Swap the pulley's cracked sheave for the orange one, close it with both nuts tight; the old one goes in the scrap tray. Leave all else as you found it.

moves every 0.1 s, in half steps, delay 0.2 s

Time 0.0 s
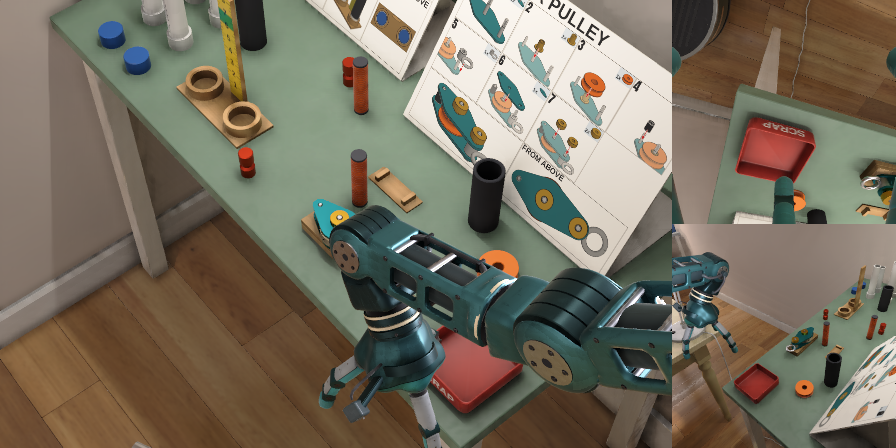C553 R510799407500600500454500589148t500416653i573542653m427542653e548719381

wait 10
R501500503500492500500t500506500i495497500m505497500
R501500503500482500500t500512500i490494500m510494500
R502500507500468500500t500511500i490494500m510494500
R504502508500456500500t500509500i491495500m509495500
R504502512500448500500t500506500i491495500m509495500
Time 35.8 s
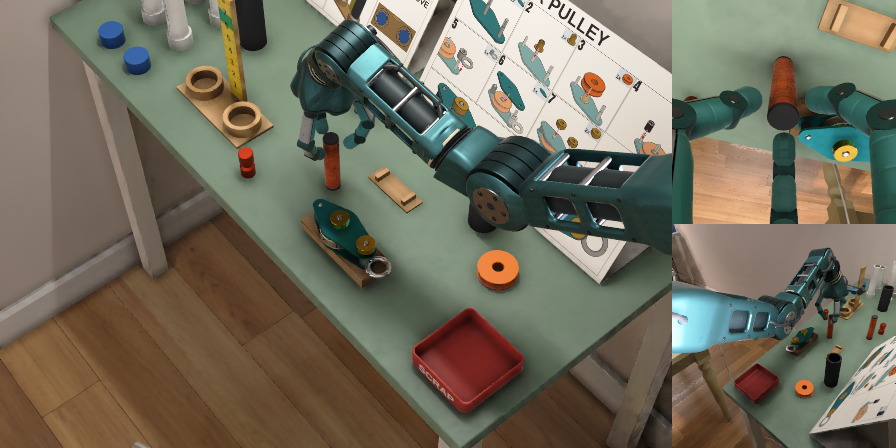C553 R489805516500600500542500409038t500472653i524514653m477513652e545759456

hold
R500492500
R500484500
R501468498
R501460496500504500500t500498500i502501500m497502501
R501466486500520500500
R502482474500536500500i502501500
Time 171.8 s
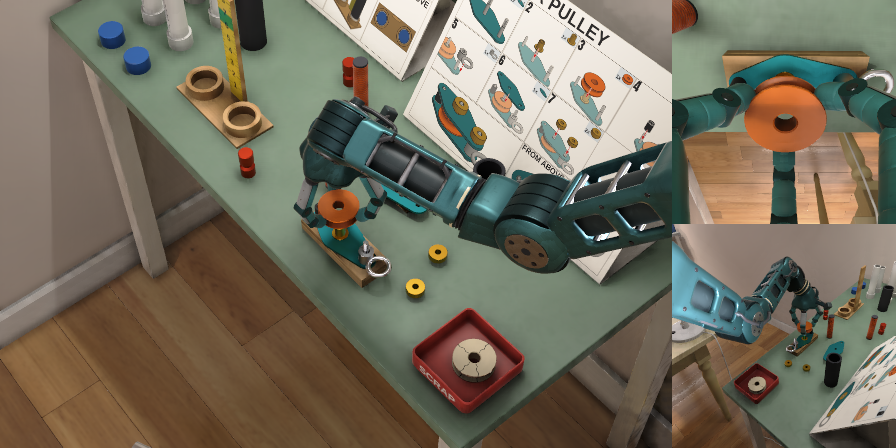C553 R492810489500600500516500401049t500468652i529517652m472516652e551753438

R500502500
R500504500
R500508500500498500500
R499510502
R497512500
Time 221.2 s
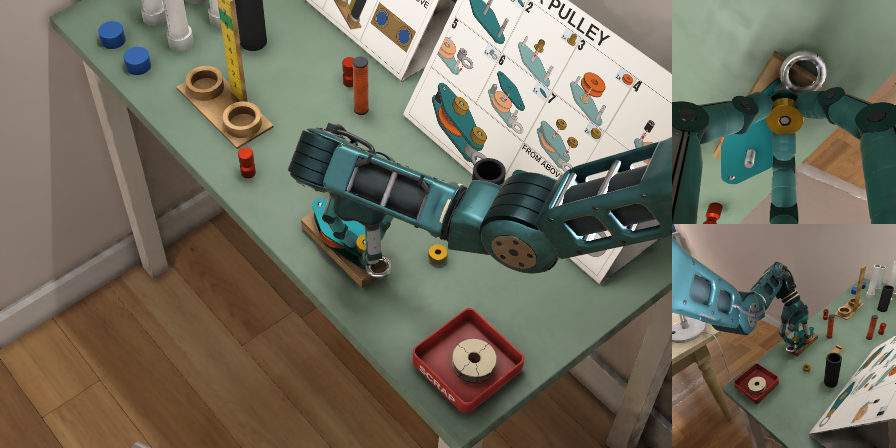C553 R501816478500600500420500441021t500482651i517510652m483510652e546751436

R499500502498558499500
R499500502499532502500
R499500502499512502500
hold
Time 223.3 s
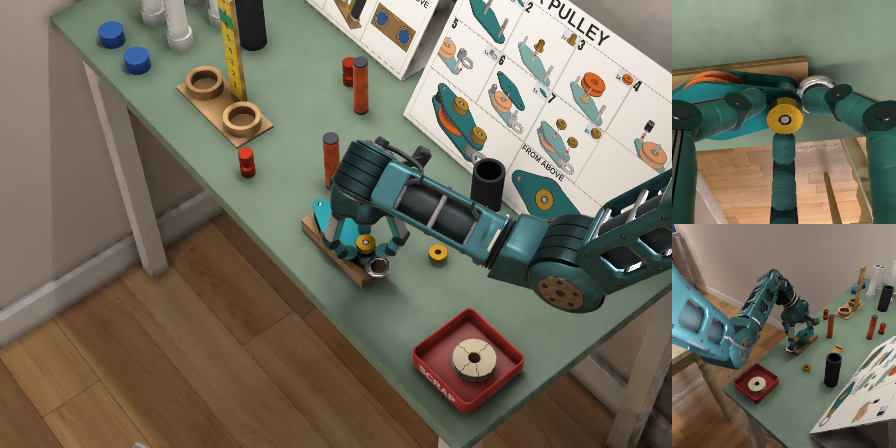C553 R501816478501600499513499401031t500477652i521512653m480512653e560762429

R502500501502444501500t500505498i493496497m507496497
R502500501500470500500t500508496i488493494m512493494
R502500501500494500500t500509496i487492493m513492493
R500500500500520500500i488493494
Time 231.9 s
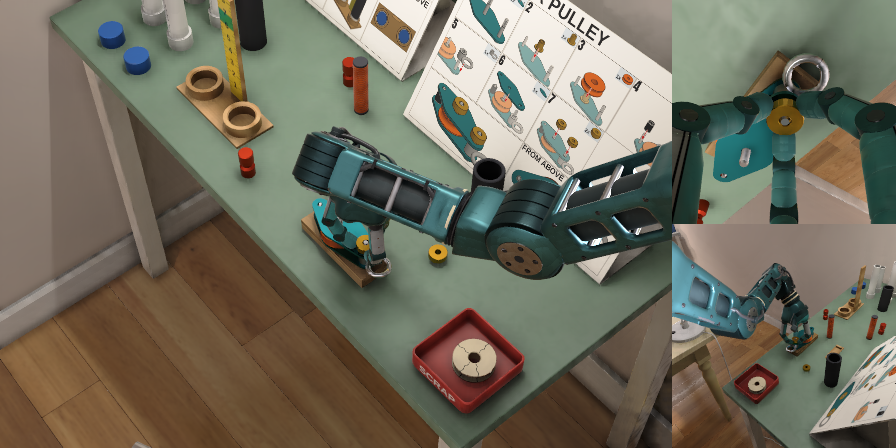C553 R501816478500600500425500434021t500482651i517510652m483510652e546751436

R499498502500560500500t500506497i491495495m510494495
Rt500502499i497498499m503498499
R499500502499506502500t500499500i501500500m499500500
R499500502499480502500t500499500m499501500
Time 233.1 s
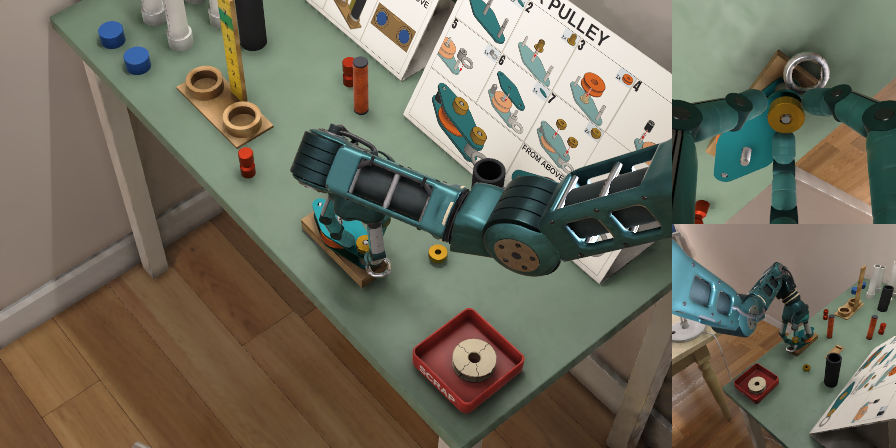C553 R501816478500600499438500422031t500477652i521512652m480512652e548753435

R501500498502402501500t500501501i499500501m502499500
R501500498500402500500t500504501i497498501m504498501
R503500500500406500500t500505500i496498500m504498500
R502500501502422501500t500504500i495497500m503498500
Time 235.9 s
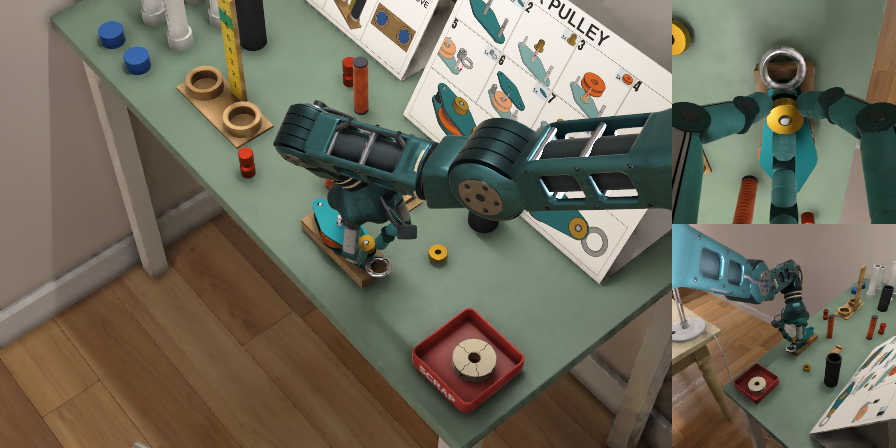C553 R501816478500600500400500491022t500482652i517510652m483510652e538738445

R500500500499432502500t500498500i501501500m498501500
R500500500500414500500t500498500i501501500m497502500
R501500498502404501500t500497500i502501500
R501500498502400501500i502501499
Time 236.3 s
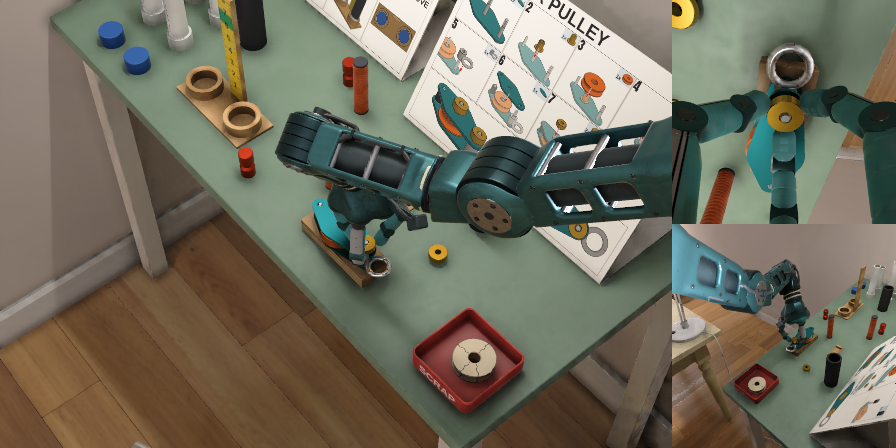C553 R501816478500600499407500463026t500479652i519511652m482510652e541744441

R501502498500400500500
R501500498500400500500t500499500i501500500m499501500
R501500498500402500500t500499500
R503500500502402501500t500503500i499500501m502499500
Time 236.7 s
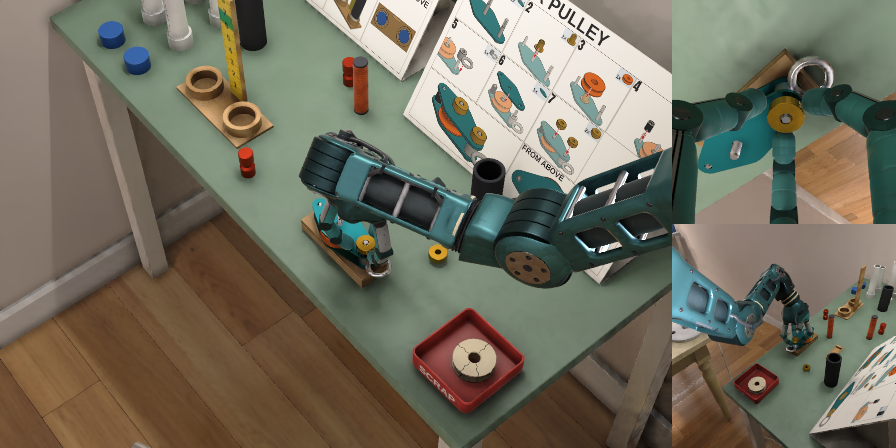C553 R501816478500600500453500412031t500476652i521512652m480512652e551756433

R500500500502400501500t500505500i497498500m503498500
R502500501500404500500i496498500
R502500501500420500500i496498500m503498500
R502500501502442501500t500502499i498499499m502499499
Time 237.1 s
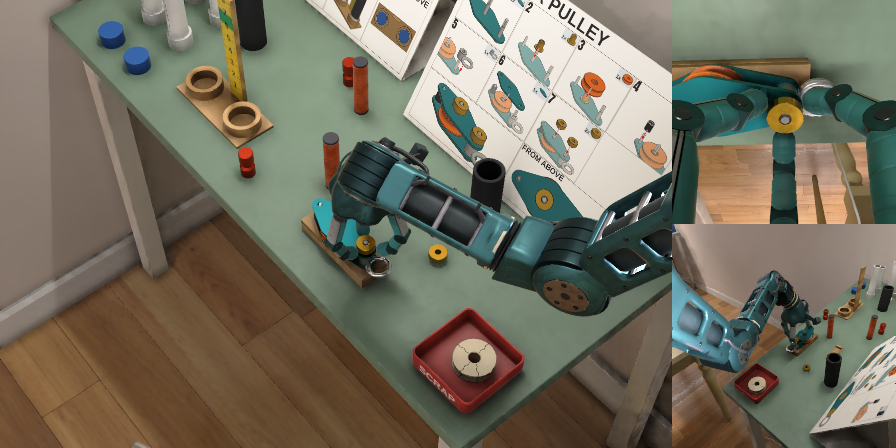C553 R501816478500600500522500402029t500478652i521512652m481511652e562763429

R500502500502470501500t500506498i494496497m507496497
R500500500500496500500t500509496i490494495m511493494
R502500501498520499500
R502500501500542500500t500506497i493496496m508495496
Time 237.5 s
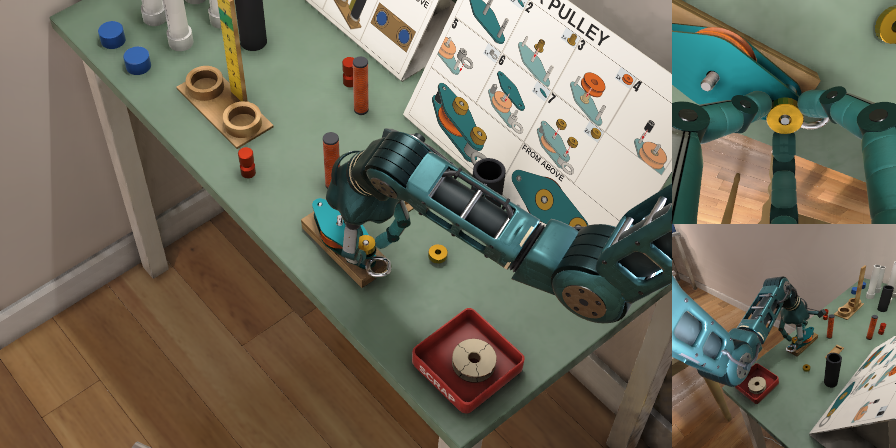C553 R501816478500600501560501420024t500481652i518510652m482510652e567765428

R500500500500568500500i494496497
R501500498500588500500t500505498
R500500500500598500500
R500500500500600500500
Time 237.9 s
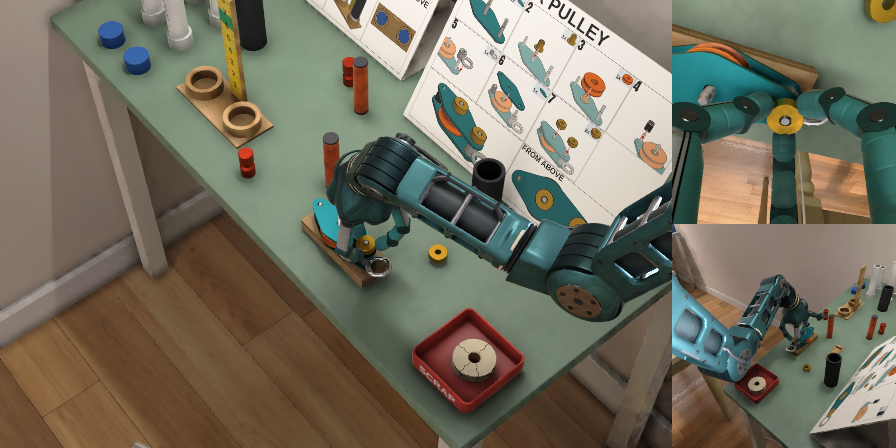C553 R501816478500600500537500407022t500482652i517510651m483510652e564764428

R500500500500600500500
R500500500500598500500
R499500502498598499500
R499500502498600499500t500506497i492495496m510494495
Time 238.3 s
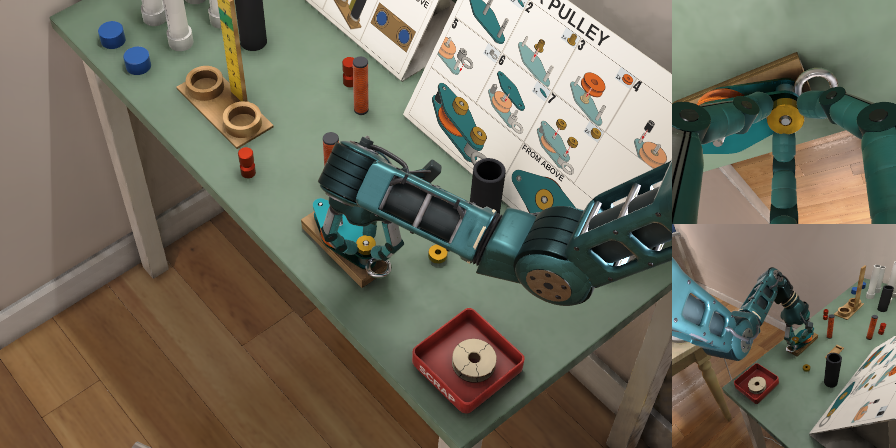C553 R501816478500600500468500405022t500482652i517510651m482510652e555758431

R499500502500600500500t500507497i490495496m511493495
R499500502500596500500t500508496i488494494m512493494
R499498502498580499500
R499498502500558500500t500506498i491495496m509495496
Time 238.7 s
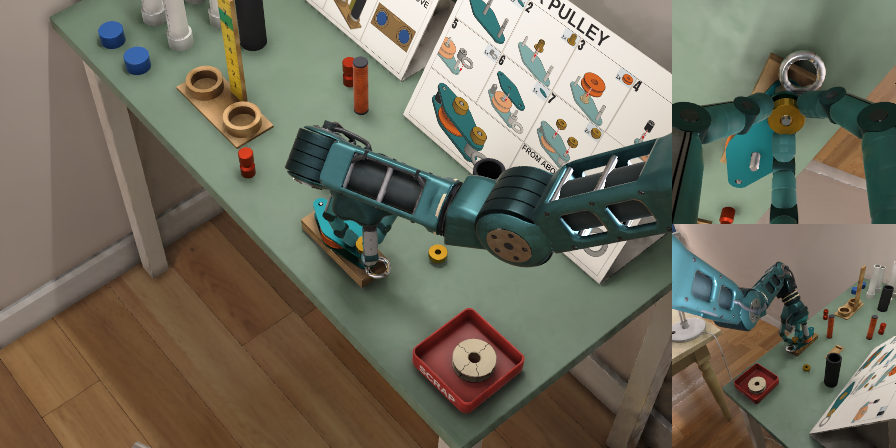C553 R501816478500600500415500448022t500482651i518510651m483510651e544748438

R499498502500532500500t500502499i497498499m503498499
R499500502499506502500t500499500i501500500m499500500
R499500502499480502500t500499500i501501500m498501500
R500500500499458502500i498499499m500500501
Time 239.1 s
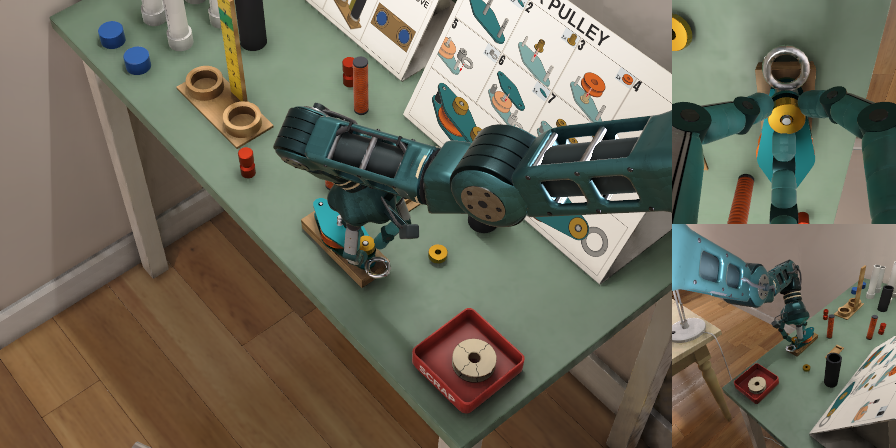C553 R501816478501600500401501488022t500482652i518510652m483510651e538739444

R498500499500434500500t500504499i492496497m506497498
R498500499500418500500t500505498i491495496m507496497
R500500500500424500500i493496497m505497497
R500500500500442500500t500507497i493496497m506496497
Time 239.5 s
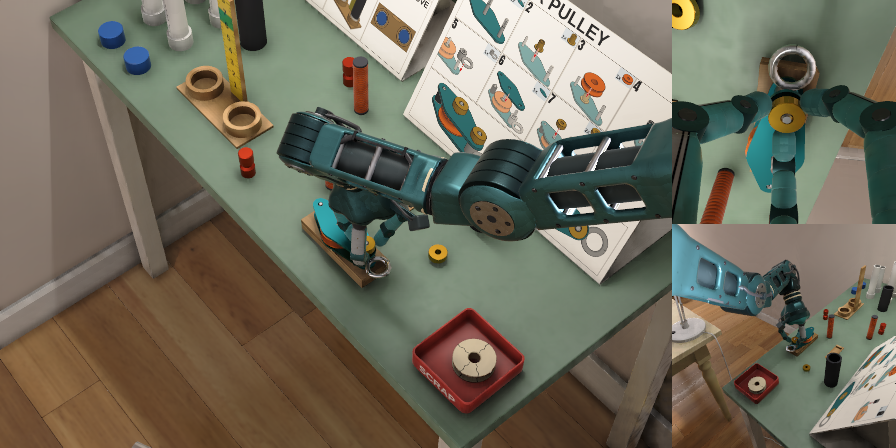C553 R501816478500600500407500462024t500481652i519511652m483510652e541744440

R500500500502470501500t500507497i492495497m507495497
R500500500502494501500
R500500500500520500500t500508497i491494496m509494496
R500500500500538500500t500509496i489494495m510494495
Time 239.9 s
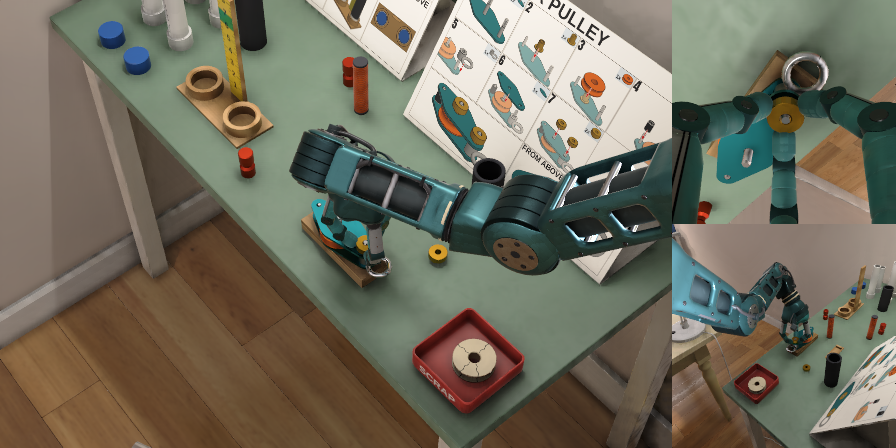C553 R501816478500600500430500428022t500482652i518510652m483510651e547752435

R500500500500548500500t500510496i488493494m512493494
R500500500500546500500t500506497i492495496m507495496
R502500501501530498500t500507497i491494496m509494496
Rt500508496i489494495m510493495
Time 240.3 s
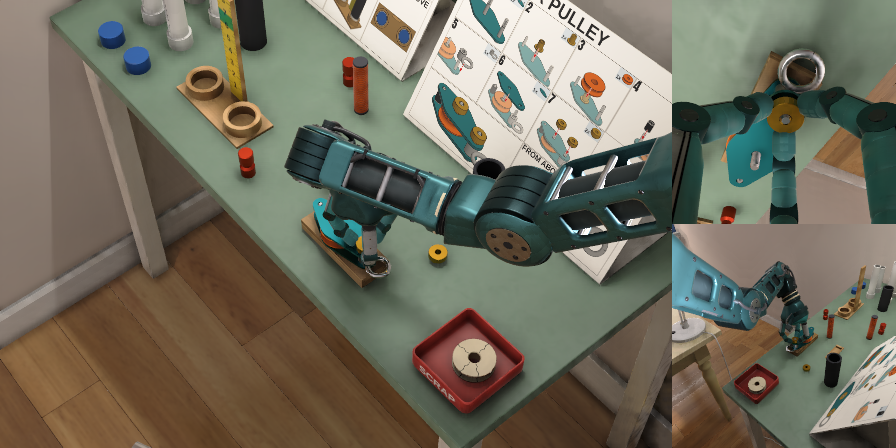C553 R501816478500600500417500445022t500482652i517510652m484510652e544748438

Rt500509496i487492494m512492494
Rm512492494
Rt500506497i490494495m509494495
Rt500502499i497498499m503498499
R498500499499494502500t500499500i501500500m499500500
R500500500500478500500t500499500m499501500
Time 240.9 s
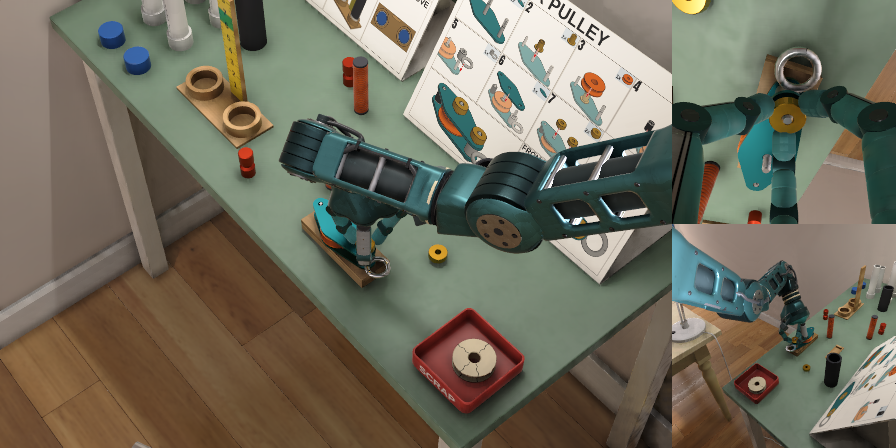C553 R501816478500600500410501456022t500483651i518511652m483510652e542746439

R500500500500456500500t500498500i501501500m498501500
R498500499500430500500t500498500i502501500m498501500
R498500499500410500500t500497500i502501500m498501500
R501500498500400500500
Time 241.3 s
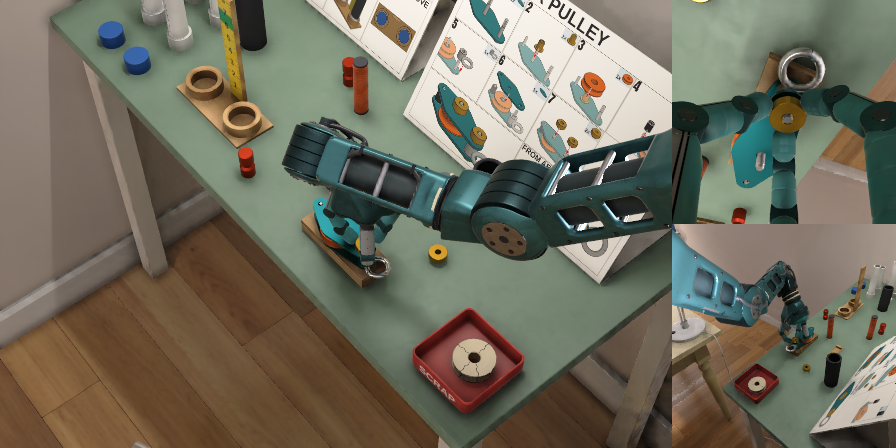C553 R501816478500600500418500442026t500481651i520512652m482511652e544749437

R503500500500396500500t500501501i498499500m501499501
R503500500502396501500t500503501i496498500m503498501
R502500501502400501500
R502500501502418501500t500501500i499499500m502499499
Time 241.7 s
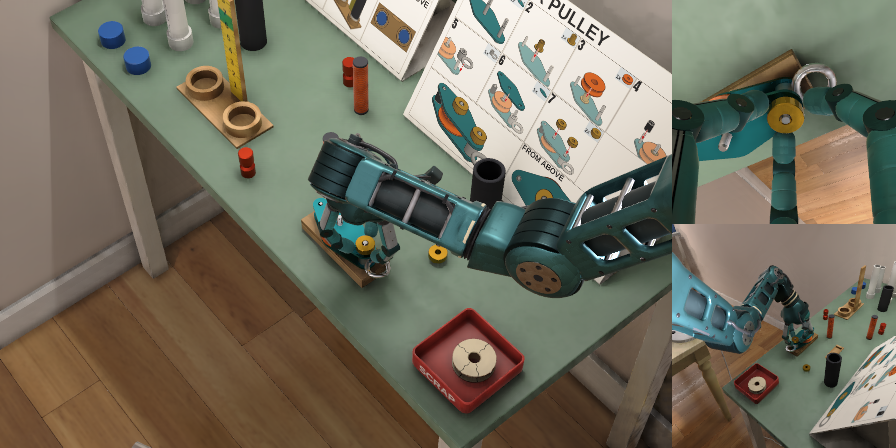C553 R501816478500600499473500404030t500479652i521512652m480511652e555758431

R502500501500440500500t500504498i495497497m507496496
R500500500500468500500t500507496i490494495m511493494
R500500500500494500500t500509495i488493493m513492493
R500500500500522500500i488493494
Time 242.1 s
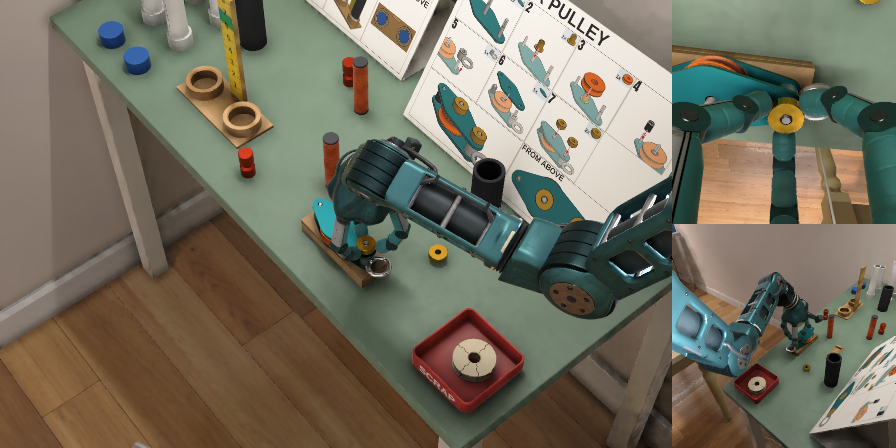C553 R501816478500600500531500405024t500481652i518511652m482510652e564764429

R500500500500546500500
R500500500500572500500t500508497
R503500500500590500500t500504498i493496497m508495496
R502500501500582500500t500506498i492496497m510494496
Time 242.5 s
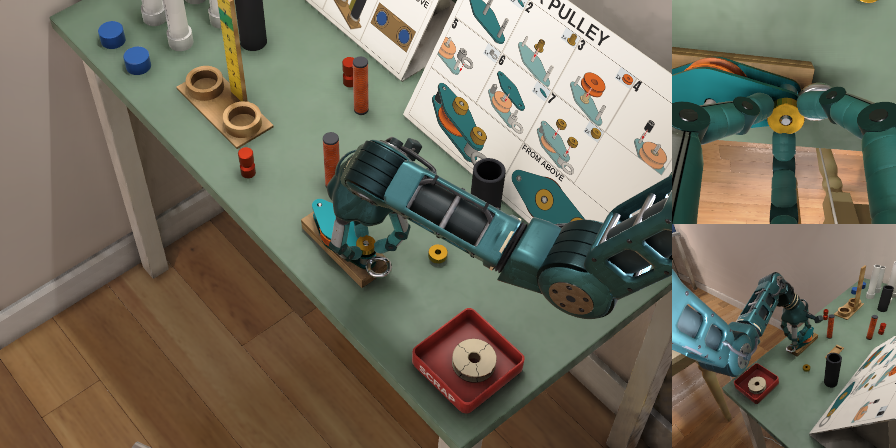C553 R501816478500600500521500402021t500483651i517510651m483510652e562763429

R502500501501562498500t500507497i491495496m512493494
R500500500500536500500t500508496i490494495m514492493
R498500499500514500500t500507497i489494495
hold
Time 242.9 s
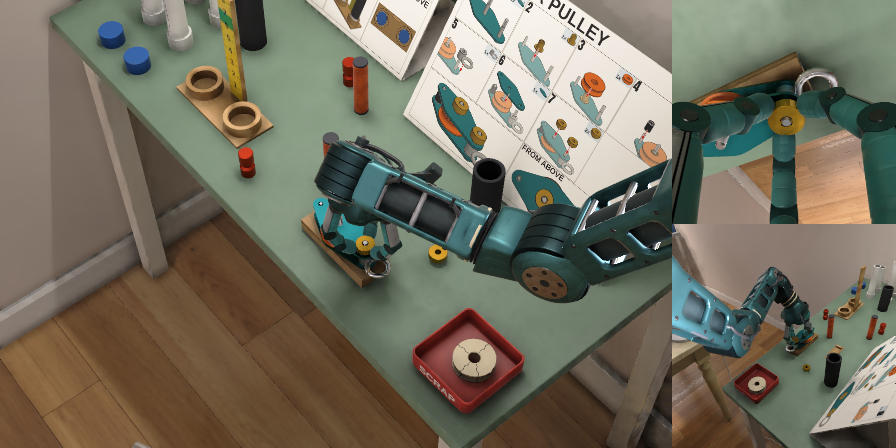C553 R501816478500600500467500406022t500483651i517510651m482510652e554758431

hold
Rt500516492i479488487m524486485
Rt500528482i466481473m536479470
Rt500532478i462478466m540477463
hold
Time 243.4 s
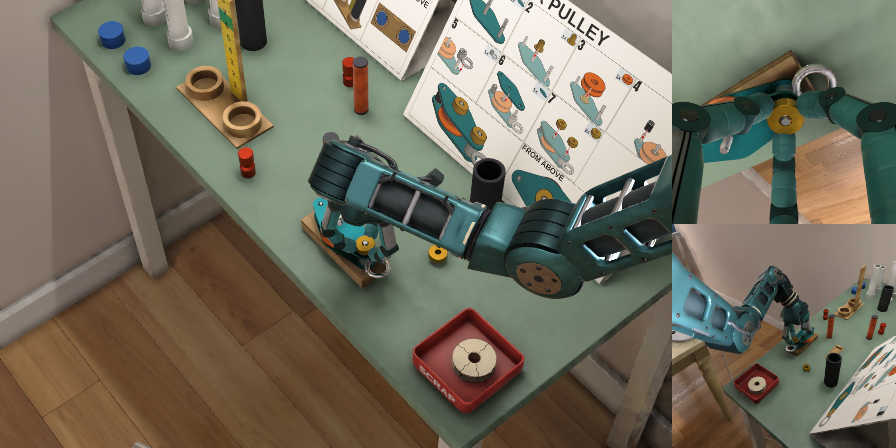C553 R501816478500600500461500408021t500483651i517510651m483510652e553757432

R500500500500508500500t500526483i467481474m535480471
R500498500500524500500t500521488i472484481m530483478
R500498500500536500500t500523487i470483479m532481476
R502500501500540500500t500526484i467481474m535479471
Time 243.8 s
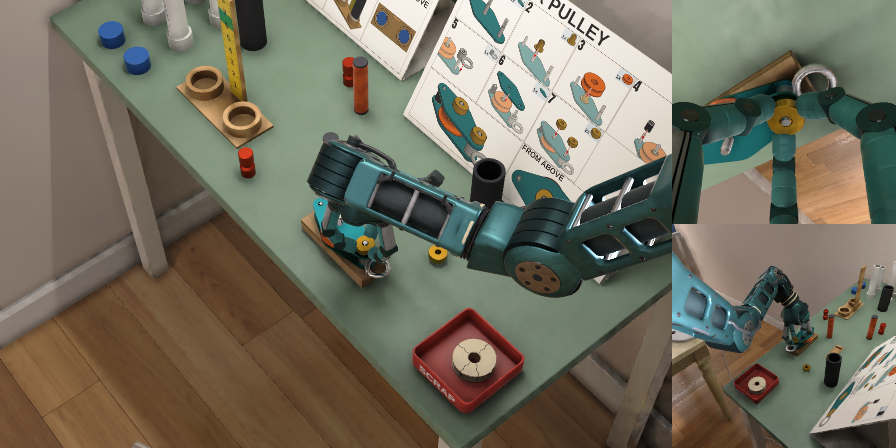C553 R501816478500600500458500409019t500484650i516509651m484509651e553757432

R502500501500540500500t500529480i463479469m538478466
R500500500500540500500t500531479i462479467m539477464
R500500500498540499500
R499500502498540499500
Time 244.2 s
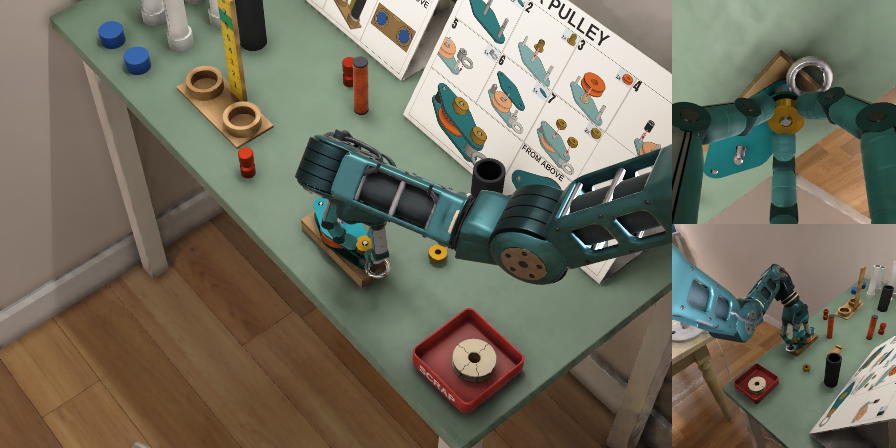C553 R501816478500600500435500424019t500484650i516509651m484509651e549754434

R499500502500542500500
R500500500500542500500
R500500500500534500500
hold
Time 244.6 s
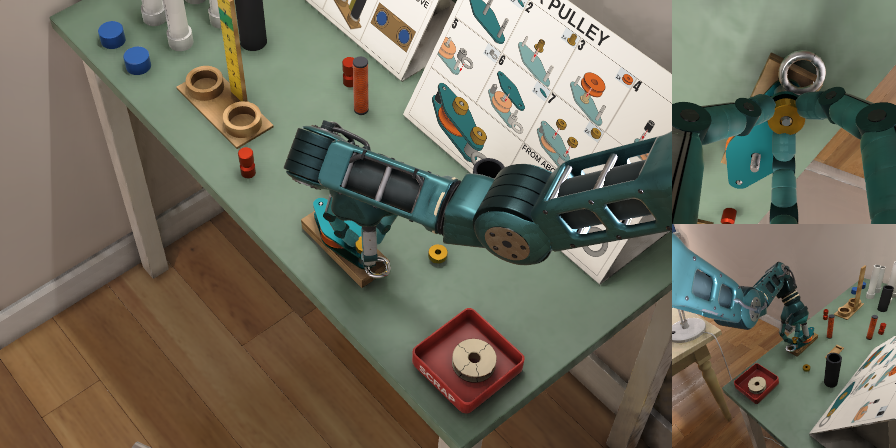C553 R501816478500600500417500444019t500484650i516509651m484509651e544749437

hold
Rt500528481
hold
Rt500514492i477487486m523487485
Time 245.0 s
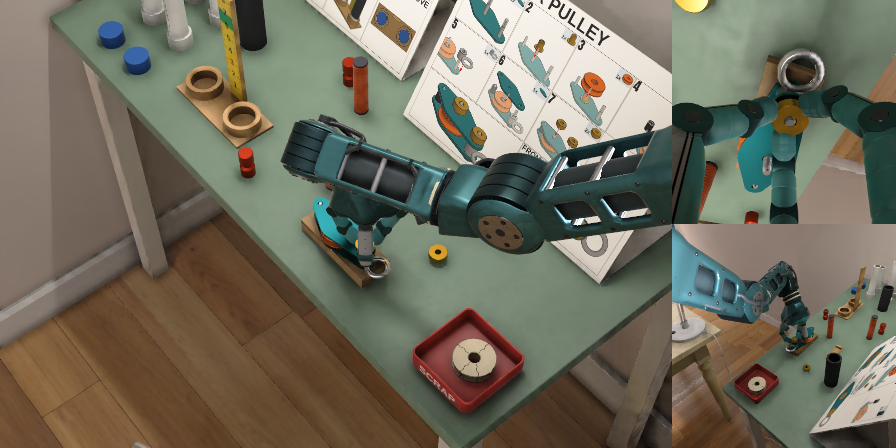C553 R502816478500600500411500454019t500487649i518510651m484509651e543746439

R498500499t500499500i499500500m501500500
Ri500500501m499500500
Rt500499500i501500500m499501500
Rt500499499m499501499
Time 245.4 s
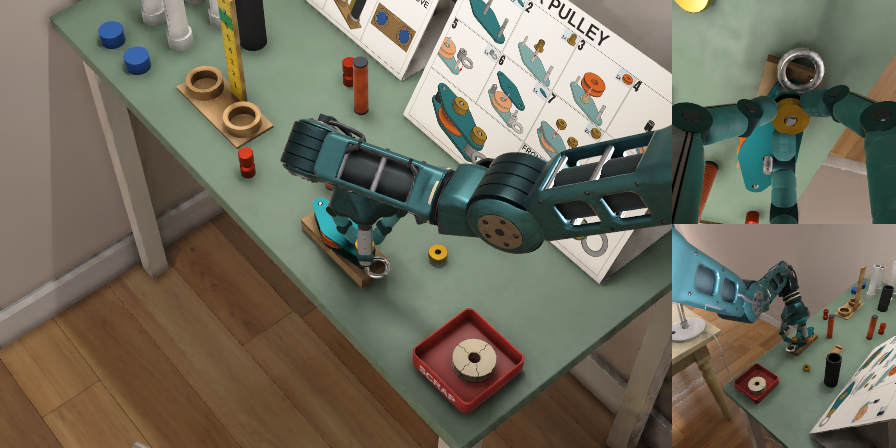C553 R502816478500600500411500454022t500485650i520511652m483510651e543746439

Rt500498499i501501499m498501499
Rt500498500i502501500m498501500
Rt500498500i502501500
R500498500500496500500t500499500i500500499
R500500500500486500500i499499500
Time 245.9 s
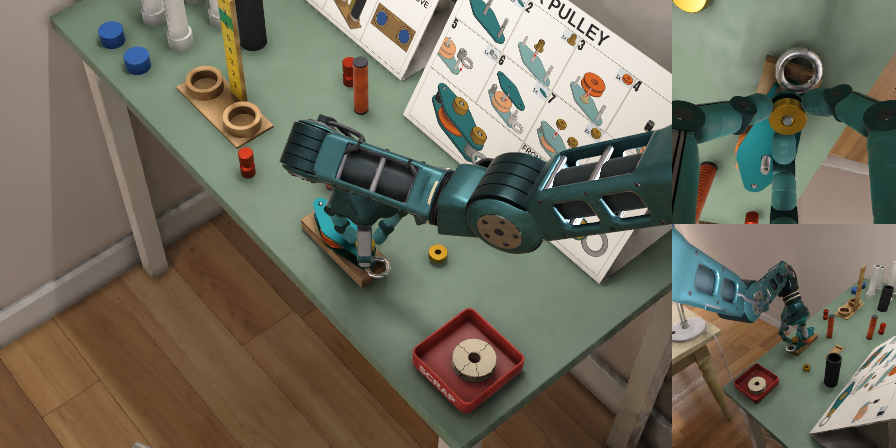C553 R501816478500600500411500454027t500481650i521512652m481511651e542746439

R500500500500478500500
R500500500500476500500t500497501i500500501m498501501
R500496500500480500500
R500490500t500496502i501501501m498501501
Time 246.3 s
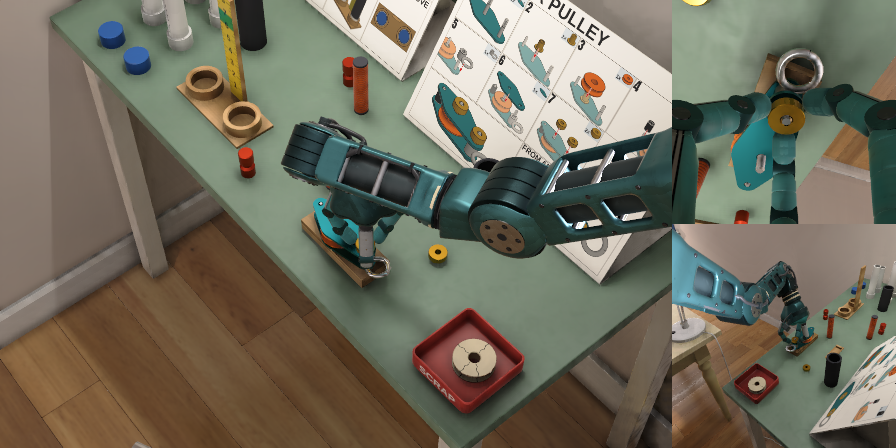C553 R501816478500600500415500447028t500480650i521512651m481511651e543748438

R500478500t500496501m498501500
R500464500t500497501m498501500
R504458501500498500500t500498501
R512464501500492500500t500499501i501500500
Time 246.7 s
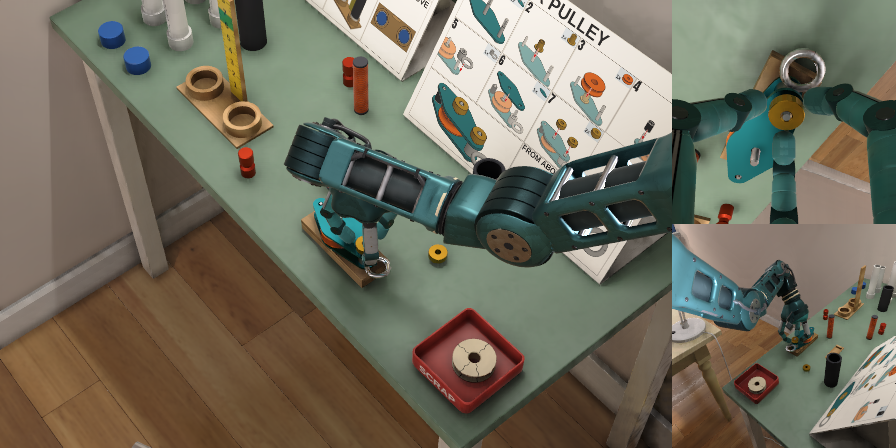C553 R501814478500600500420500440033t500476651i522513653m479512652e545749437

R525480504500484500500t500496501i504502500m497502501
R538500504500474500500t500496500
R548514507500468500500
R554520509500464500500m499501500
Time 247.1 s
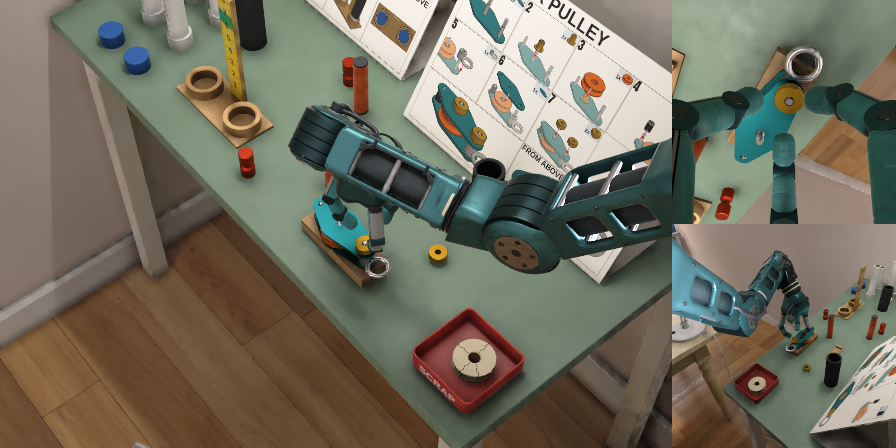C553 R504807478500600500424500435037t500474652i523513653m477513652e548752436

R554522509500462500500
R555522507500462500500
R554522506502464501500
R552520507502466501500
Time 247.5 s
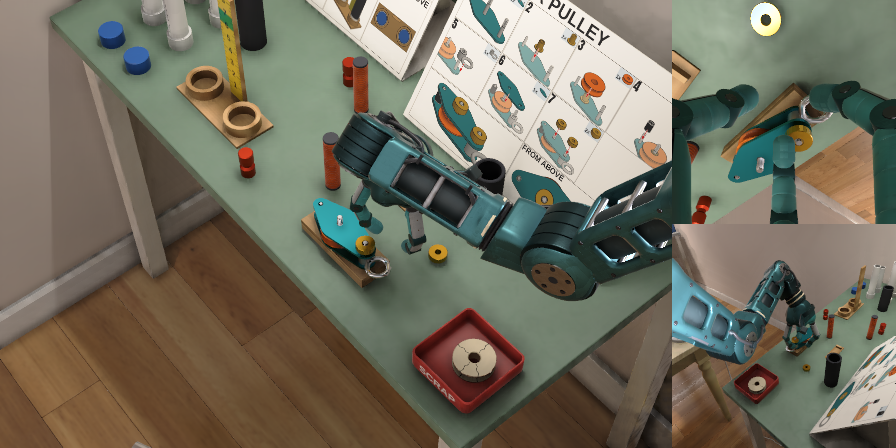C553 R514811480500600500442500418043t500470652i526515653m475515653e560761432

R542518505501472498500
R530512503501480498500
R516508502500488500500
hold
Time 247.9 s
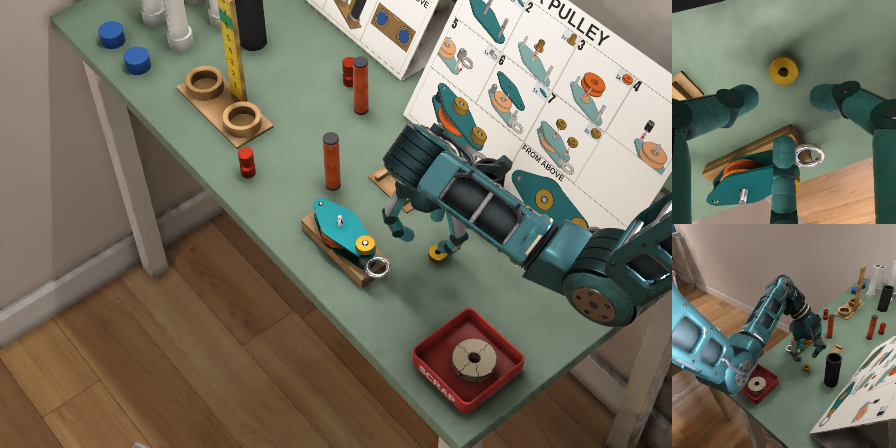C553 R524815481500600500464500407043t500470652i526515653m474515653e571767427

hold
hold
R500498500
Re499506502
Re499514502
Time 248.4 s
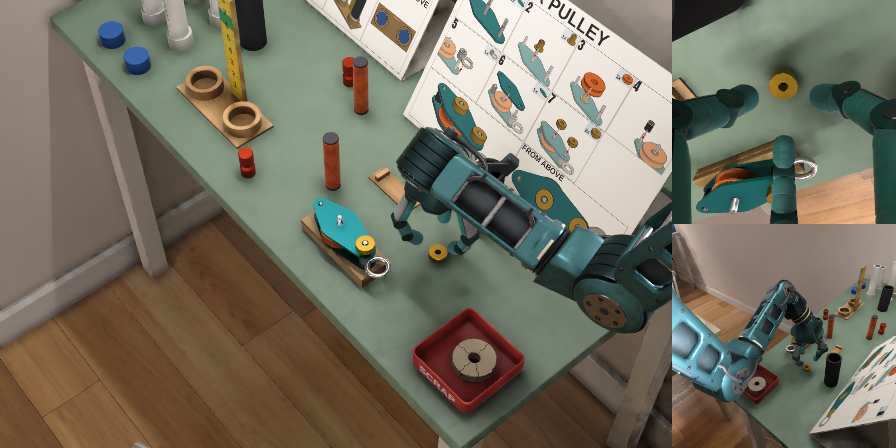C553 R526816482500600500469500405043t500470652i526515653m474515653e574768426

Re496522502
Re495528504
R500498500e494532505
Re492536507
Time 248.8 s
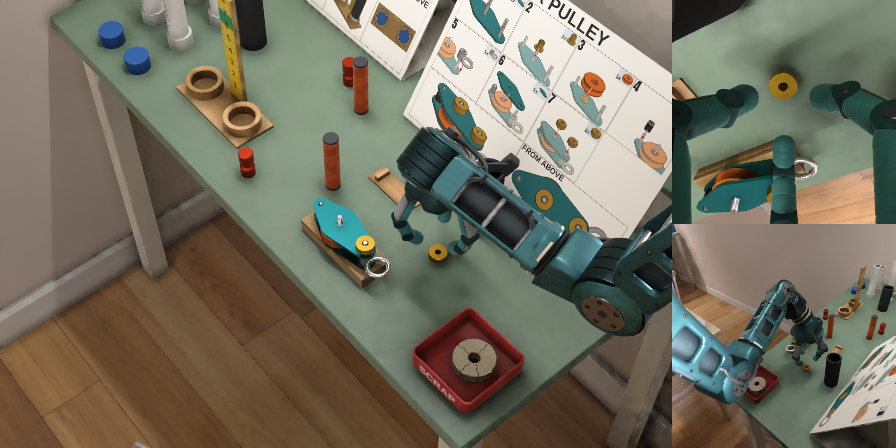C553 R526816482500600500468500405043t500470652i526515653m474515653e573770427

Re490538507
Re490538507
Re488536509
Re488534509
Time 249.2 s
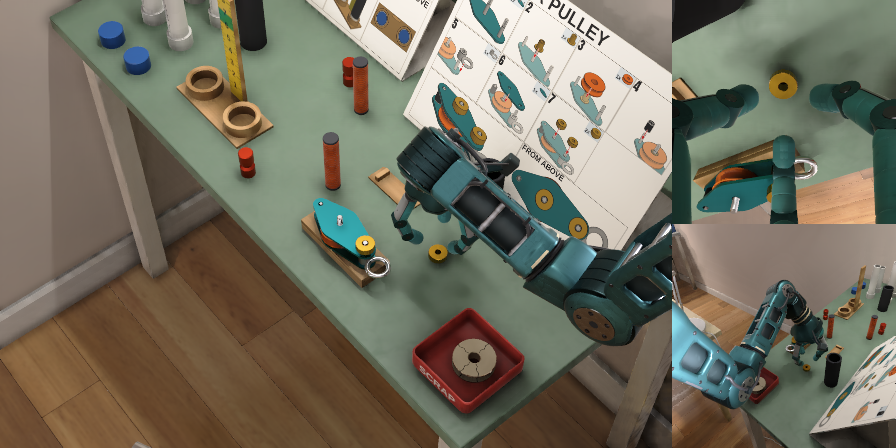C553 R526815482500600500468500405043t500470652i526515653m474515653e572777428

R500502500e490532507
Re490526507
Re492520507
hold
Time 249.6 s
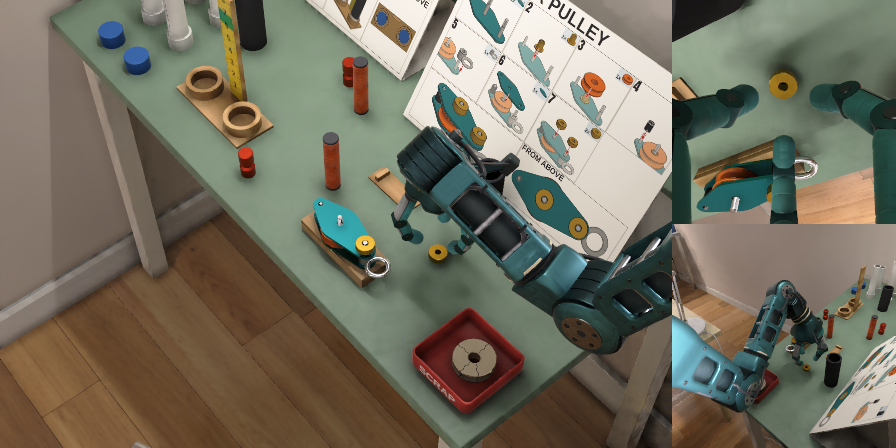C553 R526815482500600500468500405043t500470652i526515653m474515653e570785429

Re498508503
hold
hold
hold
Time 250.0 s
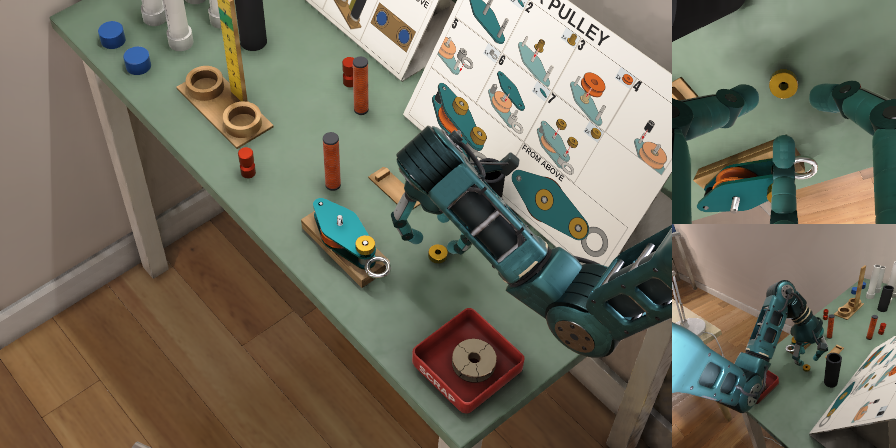C553 R526815482500600500468500405043t500470652i526515653m474515653e568787430

hold
R502510501
R500520503500498500500
R502534504
R502542504
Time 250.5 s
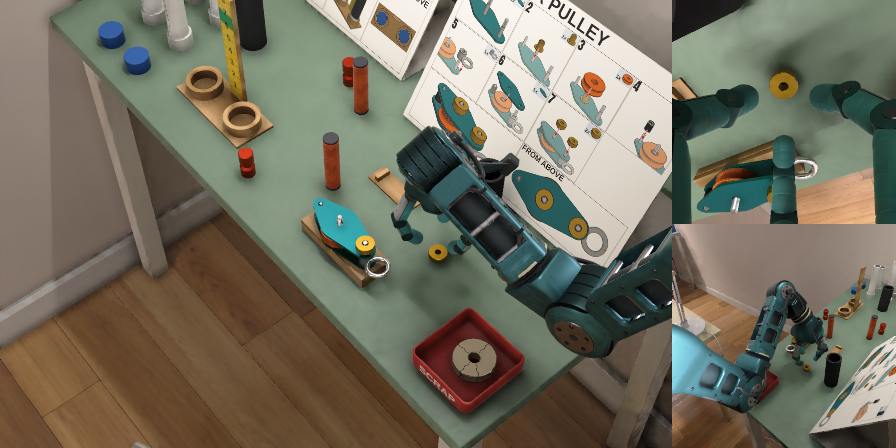C553 R526816482500600500468500405043t500470652i526515653m474515653e569788430

R502544501
R500540500
R500530500
R500520500
